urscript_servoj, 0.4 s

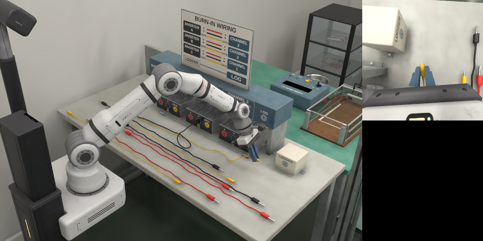R joints 25 51 78 -32 40 77, 661 -367 63, 8 -41 -91, -98 -18 -1, 11. Torso joints 478. Camera -623 -1156 1173, 61 59 -53, 69 -73 -1
servoj([0.4409, 0.8892, 1.3662, -0.5563, 0.6976, 1.3526])
rq_move(229)
set_torso([0.478])

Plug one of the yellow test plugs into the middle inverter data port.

servoj([0.3986, 0.7230, 1.5161, -0.4889, 0.6158, 1.0734])
rq_move(255)
